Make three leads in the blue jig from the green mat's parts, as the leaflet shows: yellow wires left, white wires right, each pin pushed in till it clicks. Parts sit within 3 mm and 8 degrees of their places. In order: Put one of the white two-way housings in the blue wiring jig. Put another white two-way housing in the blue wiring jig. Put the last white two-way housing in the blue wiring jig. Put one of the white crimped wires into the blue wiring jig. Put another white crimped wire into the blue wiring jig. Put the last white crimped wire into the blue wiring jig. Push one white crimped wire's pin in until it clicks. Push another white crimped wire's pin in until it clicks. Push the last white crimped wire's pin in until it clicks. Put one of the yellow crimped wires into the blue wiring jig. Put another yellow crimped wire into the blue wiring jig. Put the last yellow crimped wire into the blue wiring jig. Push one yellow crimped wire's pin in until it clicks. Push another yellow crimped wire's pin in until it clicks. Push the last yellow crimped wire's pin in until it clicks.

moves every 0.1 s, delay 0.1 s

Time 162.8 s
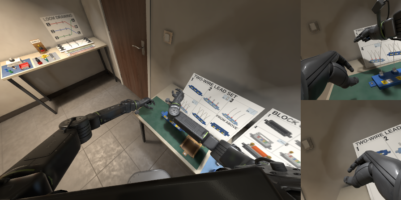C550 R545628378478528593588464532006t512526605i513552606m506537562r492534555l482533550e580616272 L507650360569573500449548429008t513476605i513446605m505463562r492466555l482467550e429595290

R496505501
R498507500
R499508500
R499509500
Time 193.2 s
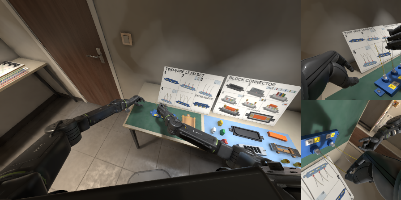C550 R526641354535522591407518531000t513533605i514546605m505537561r491534555l482533549e593612266 L488649366568573510460548422008t513476605i513446605m505463562r492466555l482467550e419595287

R500503499
R500505499
R500505499
R500506499
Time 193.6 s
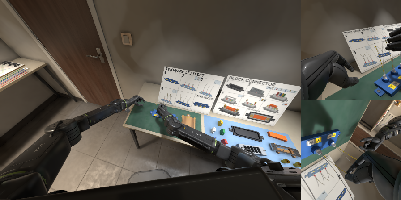C550 R526642354536521591407519533000t513533605i514546605m505537561r491534555l482533549e591613265 L488649366568573510460548422008t513476605i513446605m505463562r492466555l482467550e419595287

R500505499
R500505499
hold
hold
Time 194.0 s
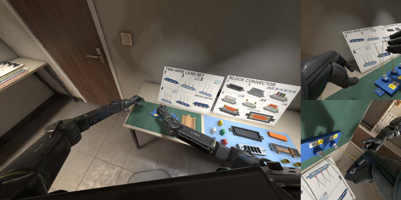C550 R526644354536521591407519533000t513533605i514546605m505537561r491534555l482533549e591614265 L488649366568573510460548422008t513476605i513446605m505463562r492466555l482467550e419595287

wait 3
Rt501500500i500499500
Rt500499500i500501500
Rt500498500i500502500
Rt500497500i500503500
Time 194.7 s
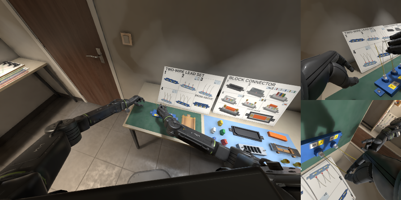C550 R526644354536521591407519533000t513533605i514546605m505537561r491534555l482533549e591614265 L488649366568573510460548422008t513476605i513446605m505463562r492466555l482467550e419595287

Rt500497500
Rm500500501r500500501
Rl500500501
Rm500500501
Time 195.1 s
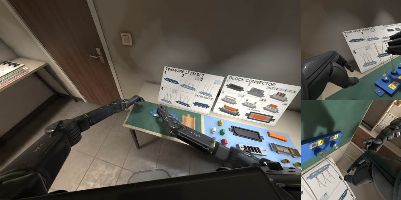C550 R526644354536521591407519533000t513530605i514548605m505537561r491534555l482533549e591614265 L488649366568573510460548422008t513476605i513446605m505463562r492466555l482467550e419595287

Rm500500501
hold
hold
hold
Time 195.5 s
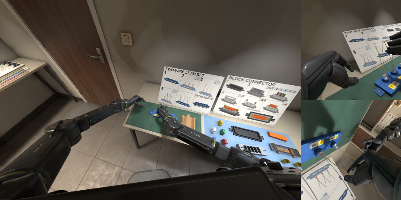C550 R526644354536521591407519533000t513530605i514549605m505537562r491534555l482533550e591614265 L488649366568573510460548422008t513476605i513446605m505463562r492466555l482467550e419595287

hold
R498498493
R494496482
R499500476497502504500
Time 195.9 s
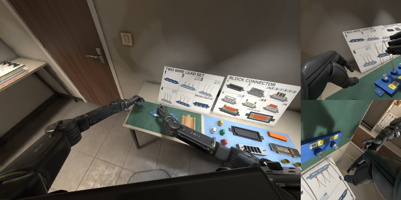C550 R526644354536521591407519533000t513530605i514549605m505537562r491534555l482533550e591614264 L488649366568573510460548422008t513476605i513446605m505463562r492466555l482467550e419595287

R512510478490505511500
R527521485484509518500
R538527491480512524500e522489489
R544529494479514526500
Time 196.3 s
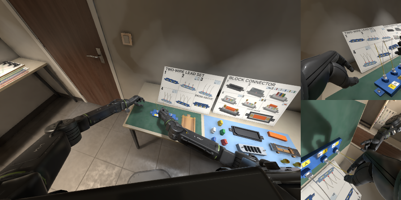C550 R531649347538538584408509537000t513530605i514549605m505537562r491534555l482533550e595613259 L488649366568573510460548422008t513476605i513446605m505463562r492466555l482467550e419595287

R546526495479516527500
R545523495479517527500
R544519495480518528500
R543515495481519528500
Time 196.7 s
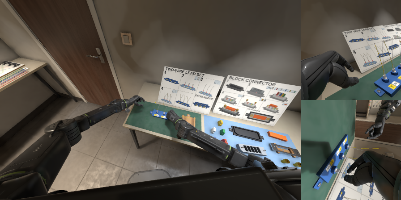C550 R543657345536563569414495550001t513530605i514549605m505537562r491534555l482533550e601610257 L488649366568573510460548422008t513476605i513446605m505463562r492466555l482467550e419595287

R542511495482520527500
R541508496483521527500
R539505496484522527500
R538501497484523527500
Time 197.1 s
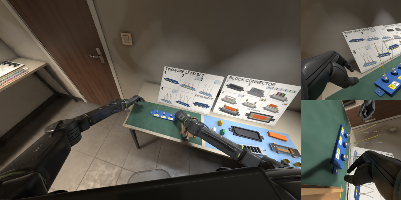C550 R558662343525586545433482572001t513530605i514549605m505537562r491534555l482533550e608603253 L488649366568573510460548422008t513476605i513446605m505463562r492466555l482467550e419595287

R537498498485524526500
R536495499486525525500
R535493500487525525500
R534490501487526525500
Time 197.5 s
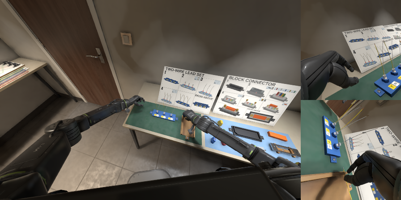C550 R568662342508596526459479589001t513530605i514549605m505537562r491534555l482533550e613598252 L488649366568573510460548422008t513476605i513446605m505463562r492466555l482467550e419595287

R534488502488527524500
R533486504489527523500
R531485507490527521500
R526491507492523517500
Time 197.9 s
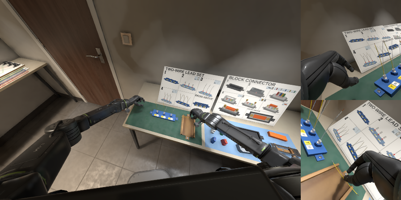C550 R578658343488598514491485598001t513530605i514549605m505537562r491534555l482533550e617593251 L488649366568573510460548422008t513476605i513446605m505463562r492466555l482467550e419595287

R518502506495518512500
R510512504497511506500
R504518501
R501516500
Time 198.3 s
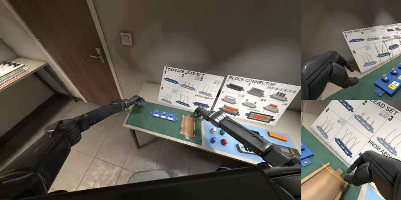C550 R583659345480597512508490599001t513530605i514549605m505537562r491534555l482533550e617593251 L488649366568573510460548422008t513476605i513446605m505463562r492466555l482467550e419595287

R500511499500501500500
hold
hold
hold
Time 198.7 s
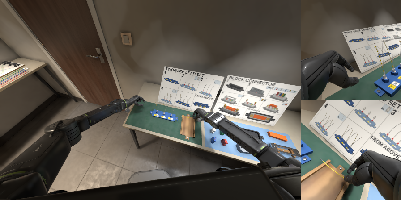C550 R583663345480597512509490599001t513530605i514549605m505537562r491534555l482533550e615596251 L488649366568573510460548422008t513476605i513446605m505463562r492466555l482467550e419595287

hold
R499503499
R498508498500499500500
R498511498
R498512498
